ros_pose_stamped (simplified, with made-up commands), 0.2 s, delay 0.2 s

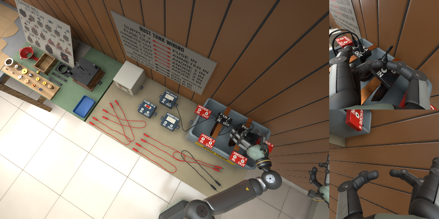R 673 -282 1120, 88 24 -40, 40 5 91, 22, tips 0 -21 129, 23 103 129, 0 19 131, -23 100 132. L 768 -15 1037, 86 42 -31, 43 -90 -3, 5, tips 0 14 129, 23 -78 145, 0 -9 131, -23 -78 145. Base. Camera 516 321 1969, 26 8 -96, 26 -96 -1
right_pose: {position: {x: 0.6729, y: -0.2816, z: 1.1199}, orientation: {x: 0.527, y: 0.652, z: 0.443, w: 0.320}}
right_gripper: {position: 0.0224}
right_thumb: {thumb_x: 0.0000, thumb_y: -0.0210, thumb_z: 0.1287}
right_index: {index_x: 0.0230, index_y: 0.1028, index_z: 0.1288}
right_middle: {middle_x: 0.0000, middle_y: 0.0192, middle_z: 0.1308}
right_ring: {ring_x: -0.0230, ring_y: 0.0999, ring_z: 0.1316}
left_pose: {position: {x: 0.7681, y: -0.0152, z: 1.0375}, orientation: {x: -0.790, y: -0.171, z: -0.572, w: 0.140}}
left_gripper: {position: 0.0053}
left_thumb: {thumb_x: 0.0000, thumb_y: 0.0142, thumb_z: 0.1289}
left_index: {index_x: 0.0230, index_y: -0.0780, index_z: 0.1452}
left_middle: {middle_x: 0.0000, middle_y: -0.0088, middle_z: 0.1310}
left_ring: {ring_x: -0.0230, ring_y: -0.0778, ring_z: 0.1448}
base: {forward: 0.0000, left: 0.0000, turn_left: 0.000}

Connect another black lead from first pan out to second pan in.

right_pose: {position: {x: 0.6731, y: -0.2815, z: 1.1199}, orientation: {x: 0.527, y: 0.651, z: 0.443, w: 0.319}}
right_gripper: {position: 0.0223}
right_thumb: {thumb_x: 0.0000, thumb_y: -0.0214, thumb_z: 0.1288}
right_index: {index_x: 0.0230, index_y: 0.1032, index_z: 0.1284}
right_middle: {middle_x: 0.0000, middle_y: 0.0191, middle_z: 0.1309}
right_ring: {ring_x: -0.0230, ring_y: 0.1032, ring_z: 0.1284}
left_pose: {position: {x: 0.7673, y: -0.0152, z: 1.0309}, orientation: {x: -0.787, y: -0.173, z: -0.575, w: 0.138}}
left_gripper: {position: 0.0000}
left_thumb: {thumb_x: 0.0000, thumb_y: -0.0050, thumb_z: 0.1148}
left_index: {index_x: 0.0230, index_y: -0.0778, index_z: 0.1452}
left_middle: {middle_x: 0.0000, middle_y: 0.0201, middle_z: 0.1070}
left_ring: {ring_x: -0.0230, ring_y: -0.0774, ring_z: 0.1450}
base: {forward: 0.0000, left: 0.0000, turn_left: -0.001}
